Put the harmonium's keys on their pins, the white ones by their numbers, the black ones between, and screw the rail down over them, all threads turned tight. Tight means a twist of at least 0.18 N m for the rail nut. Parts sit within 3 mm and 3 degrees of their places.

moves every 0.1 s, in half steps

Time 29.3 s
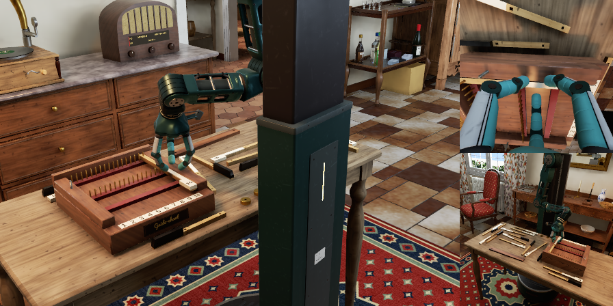C524 R459647565495600503521504402030t500477652i521512653m480512653e525590575

R500472500
R500472500
R500478500
hold
hold
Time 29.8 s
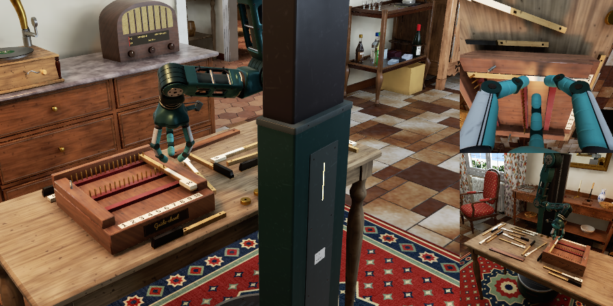C524 R459641565495600503521504402030t500477652i521512653m480512653e525590575

hold
hold
R498502499
R499502497
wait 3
R500498500
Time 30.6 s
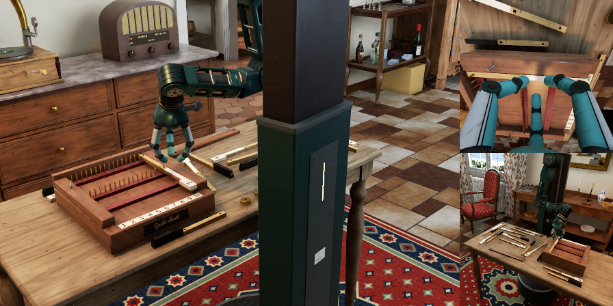C524 R459641564495600503521504402030t500477652i521512653m480512653e524590575

R500484500e500482500
R500468500e500464500
R500462500e500454500
R500468500e500462500
R500482500e500476500
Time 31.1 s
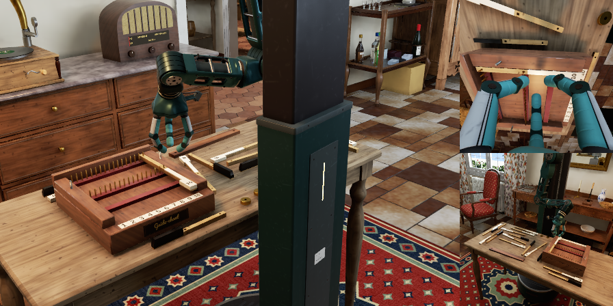C524 R459633564495600503521504402030t500477652i521512653m480512653e524582575

hold
hold
hold
hold
R497502512502512496500
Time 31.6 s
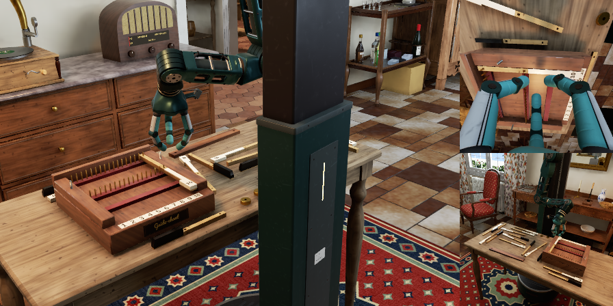C524 R459632565495600503521504402030t500477652i521512653m480512653e524581575

R492506525503526493500
R490514544501540489500
R492520558499548488500
R499526571498556490500
R510528580498560495500
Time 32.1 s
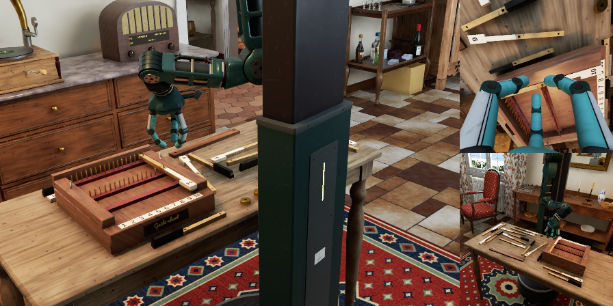C524 R458637579505600502479503402030t500477652i521512653m480512653e518583568

R521528586499560497500
R532528585499560497500
R540528582501558498500
R548528581501556498500
R557528579501554498500
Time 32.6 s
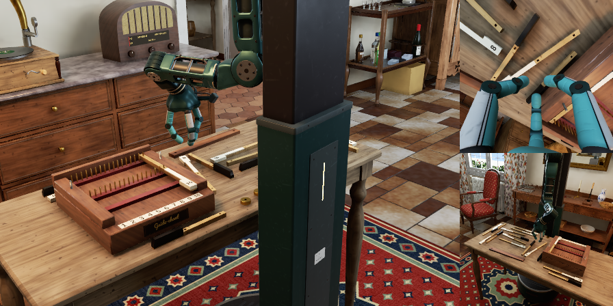C524 R468644601507600497432502427030t500477652i521512653m480512653e514583564

R567528577503552499500
R577528575504548502500
R586528570504542502500
R595526566505538503500
R598526563507534503500
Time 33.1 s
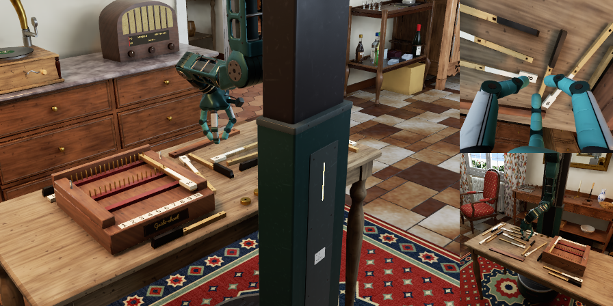C524 R488650618503600496410501457030t500477652i521512653m480512653e511583562

R603526559505532503500
R606526556506530501500
R605526553506526501500
R599526548504522500500
R585524539504518500500
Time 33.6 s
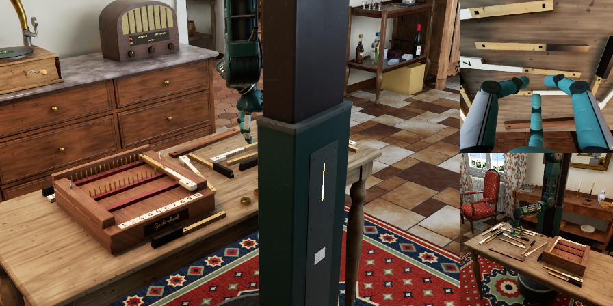C524 R515656631499600499402499482030t500477652i521512653m480512653e507583565

R571524532504516497500
R552520525504512497500
R536516517501508498500
R518510509
R506504505
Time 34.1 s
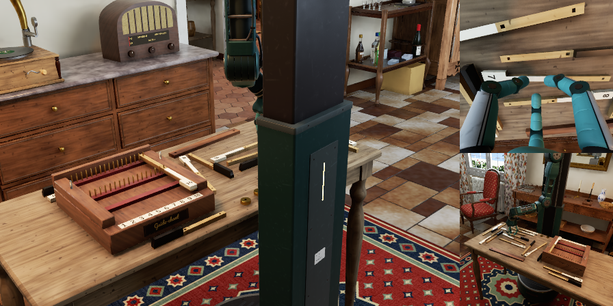C524 R528660637499600500400499492030t500477652i521512653m480512653e507583573

hold
hold
R501518498501500498500
R504536500
R504540500
R502536501
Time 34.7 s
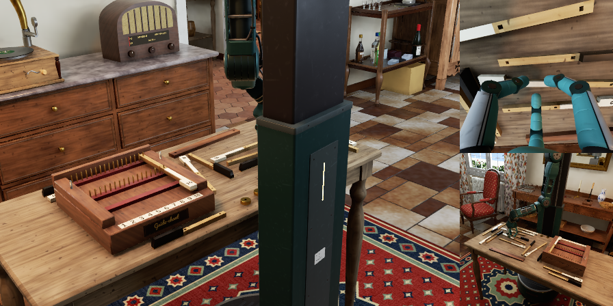C524 R529666637500600500400500492030t500477652i521512653m480512653e508583575

R500528500
R500520500
R500512500
hold
hold
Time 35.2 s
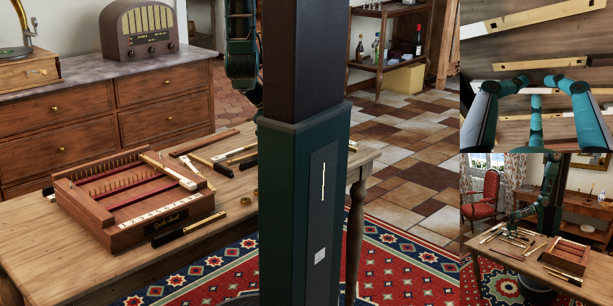C524 R529670637500600500400500492030t500477652i521512653m480512653e508583577

hold
Rt500504500i495497500m504497500
hold
Rt500504500i495497500m505497500
Rt500504500i495497500m505497500
Rt500504500i495497500m505497500
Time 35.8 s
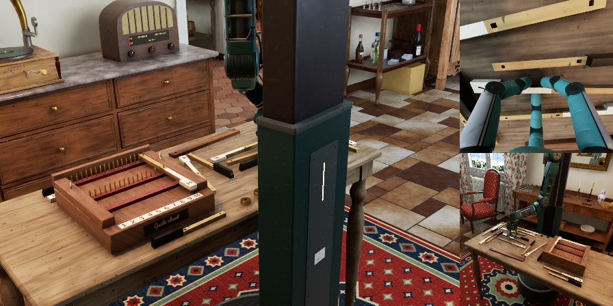C524 R529670637500600500400500492020t500482652i515509653m484509653e508583577

Rt500505500i499499499m501500499
Rt500505500i500500499m500500499
Rt500505500
R499502502t500501500i499500500m502499499
Rt500501499i497498499m505497498
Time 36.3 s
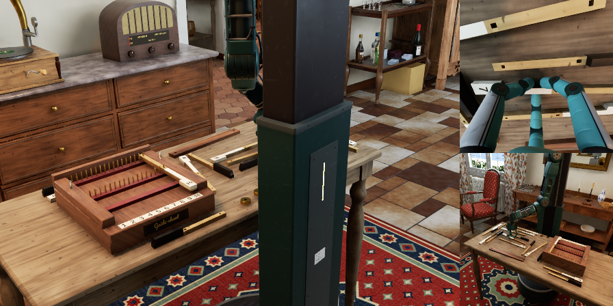C524 R529670637500600500400500492016t500486653i514508652m483510653e508583577

R499500502
R500496500t500503499i497498499m505497498
R500486500
R500474500
R500466500t500502499
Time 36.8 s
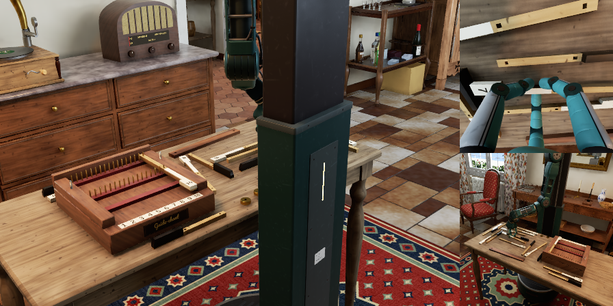C524 R529665637500600501400500492014t500487653i512507652m484509653e508583575

R499462497
R500462500
R500470500
R500482500500502500500
hold
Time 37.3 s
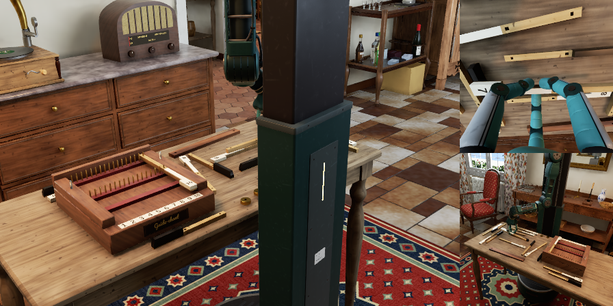C524 R529657637500600501400500492014t500487653i512507652m484509653e507583572

hold
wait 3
R502502501
Ri498500499
Ri498500499
R499502502i498500499
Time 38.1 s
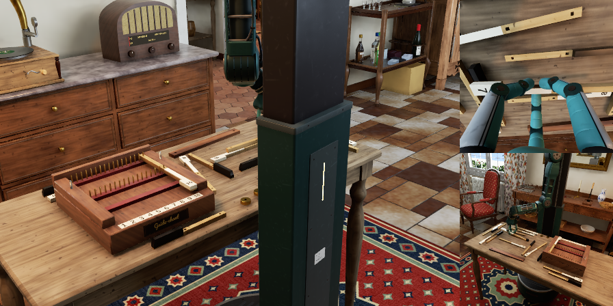C524 R529657637500600501400500492014t500487653i512507652m484509653e507583572

Ri498500499
R497502501500502500500i498500499
R489502504500512500500i498500499
R479500507500524500500i498500500
R465500512500538500500i498500500
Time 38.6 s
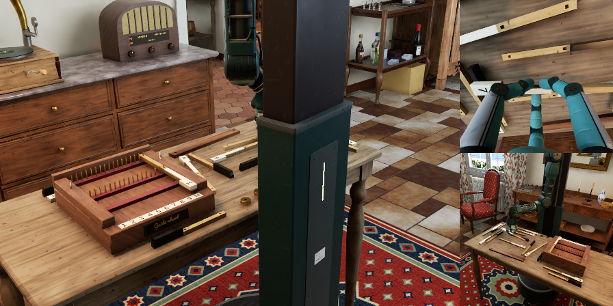C524 R528657638501600501400501498014t500487653i512507652m484509653e507583574

R452502517499550502500i498500499
R441504520499558502500i498500499
R434506521499562502500i498500499
R430508521499564502500i498500499
R430508520499564502500i498500499
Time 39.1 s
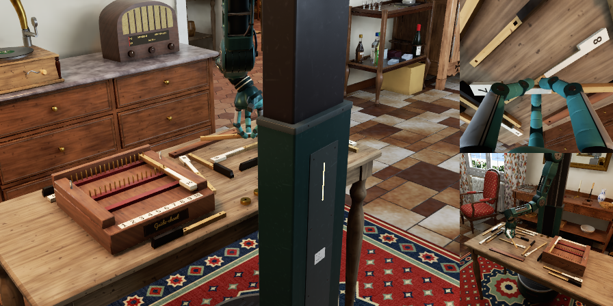C524 R511658643500600501414500551014t500487653i513507652m484509653e504580589

R430508517499566502500i498500499
R430508515501566503500i498500500
R429508513501566503500i498500500
R430506506503566504500i498500500
R433504496501566503500i498500499
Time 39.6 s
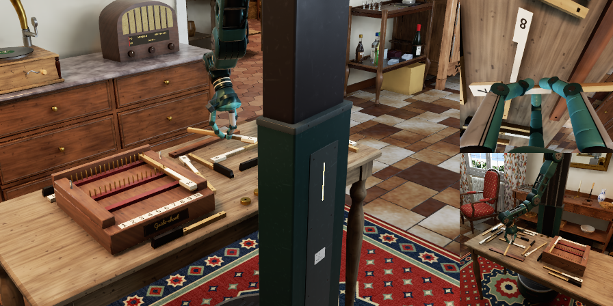C524 R495659646500600501452499588014t500487653i513507652m484509653e499575603

R434504486501566503500i498500499
R438502472501566503500i498500499
R441498461502564501500i498500499
R446490447502562501500i498500499
R448482437501558503500i498500499
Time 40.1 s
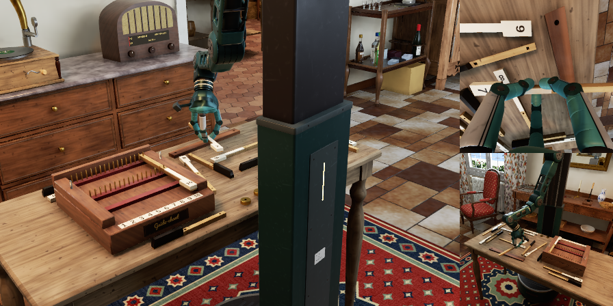C524 R476658639501600503515497599014t500487653i512507652m484509653e498578595

R454470425501552503500i498500499
R457458415501544503500i498500499
R459448405499534502500i498500499
R460444399496522503500i498500500
R461448392495508502500i498500500
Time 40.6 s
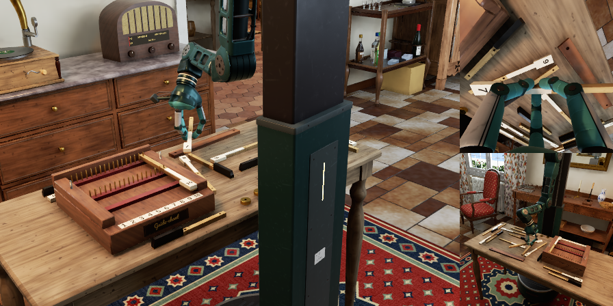C524 R465647618501600503548497588014t500487653i512507652m484509653e504583572

R461456388495496502500i498500500
R462470386496482500500i498500499
R464482387498472499500i498500499
R465492390500466500500i498500499
R465498392500462500500i498500499
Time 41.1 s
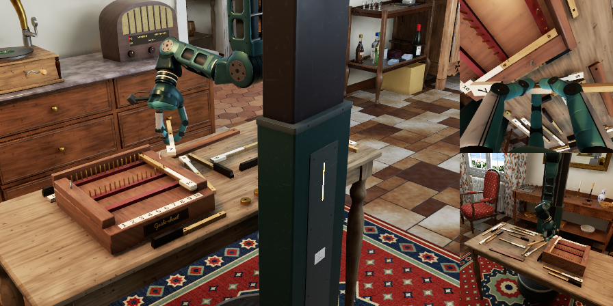C524 R453638586501600500534499594014t500487653i512507652m484509653e512583563

R467502393500460500500i498500499
R468506396500458500500i498500499
R470510401499458502500i498500499
R473514409502458501500i498500499
R476520426502464501500i498500500
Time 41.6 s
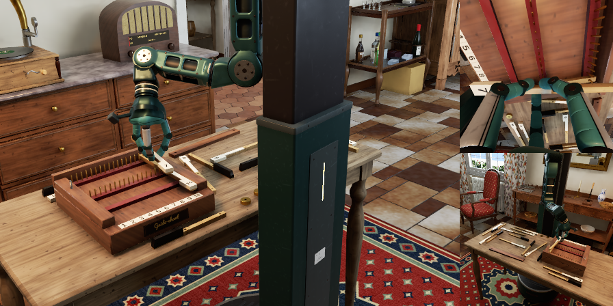C524 R446639559501600502497498600014t500487653i512507652m484509653e510583566

R481526447502472501500i498500500
R489534472i498500499
R495536491i498500499
R500524500499498502500i498500499
R499510502i498500499
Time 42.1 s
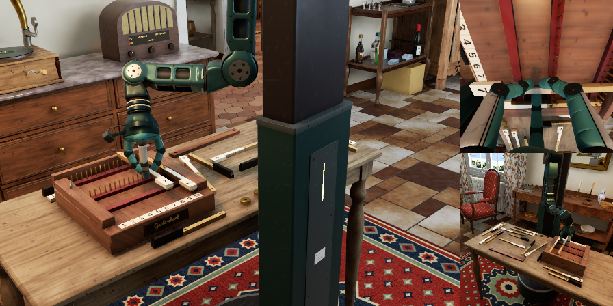C524 R443645552500600503485497599014t500487653i512507652m484509653e506583567

Ri498500499
Ri498500499
R500502500i498500500
Ri498500500
Ri498500499
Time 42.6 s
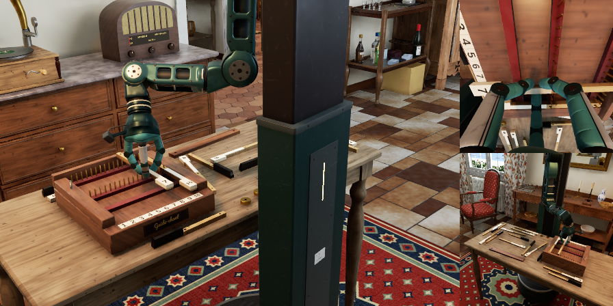C524 R443646552500600503484497599014t500487653i513507652m484509653e506583567

R501502498499502497500i498500499
R502504496i498500499
R499508497i498500499
R498510499i498500499
R500510500i498500500
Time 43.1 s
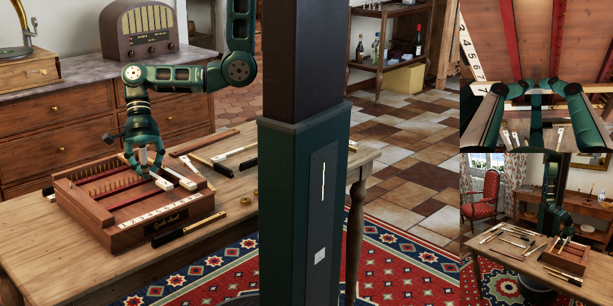C524 R443647551501600503485498599014t500487653i512507652m484509653e505583567

R500510500i498500500
R500514500i498500499
R500516500i498500499
R500518500i498500499
R500514500i498500499
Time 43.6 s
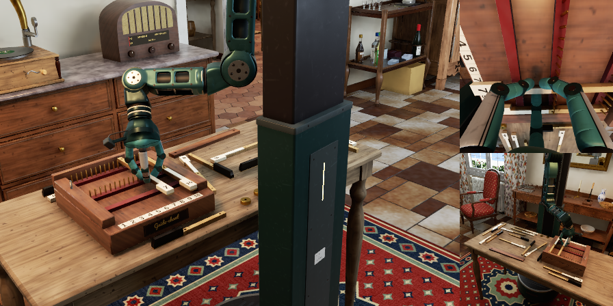C524 R443649551501600503485498599014t500487653i512507652m484509653e505583567

Ri498500499
Ri498501500
Ri498500500
Ri498500500
Ri498500499
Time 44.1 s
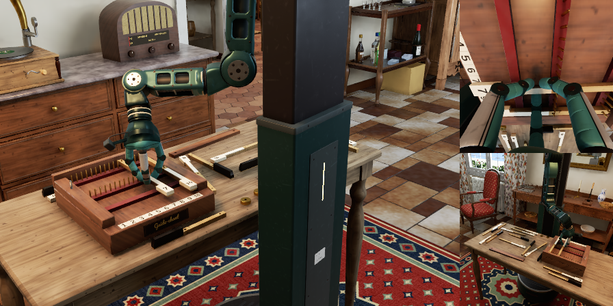C524 R443650551501600503485498599014t500487653i513507653m484509653e505583567

Ri498500499
Ri498500499
R498502499i498500499
Ri498500499
Ri498500499
Ri498500499
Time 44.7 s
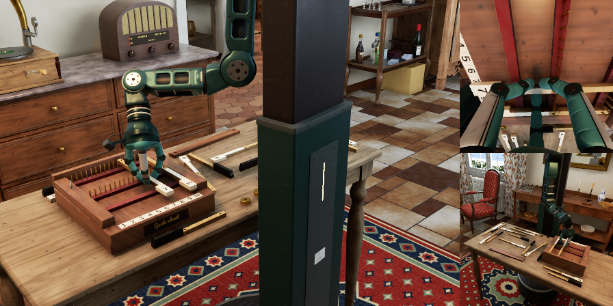C524 R443650551501600503485498599014t500487653i512507652m484509653e505583567

Ri499500500m504498499
Rt500501500m501499500
Rt500499500i501500500m499500500
Rt500498500i501501500
Rt500497500i502501500m499501499
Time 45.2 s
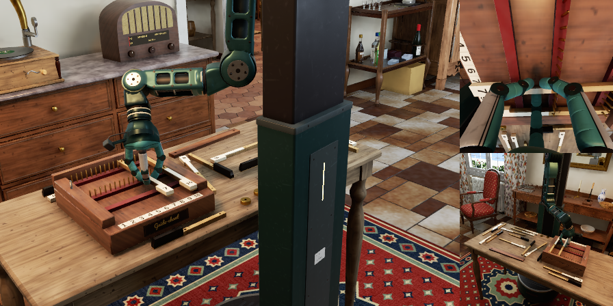C524 R443650551501600503485498599017t500486653i513508652m482510654e505583567

Rt500497500i503502500m498501499
Rt500493500i505503500m495503500
Rt500493500i505503500m496502500
Rm499501500
Ri503501500
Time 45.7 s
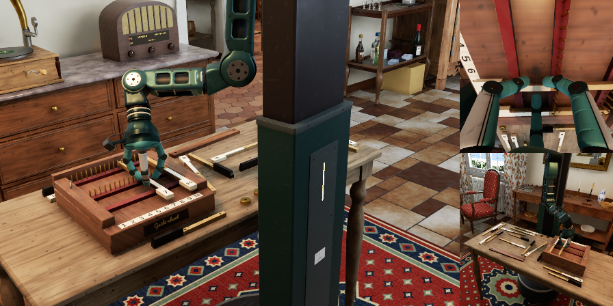C524 R443650551501600503485498599030t500477653i519511652m479512653e505583567

hold
hold
R500500500
hold
R500498500
R500488500
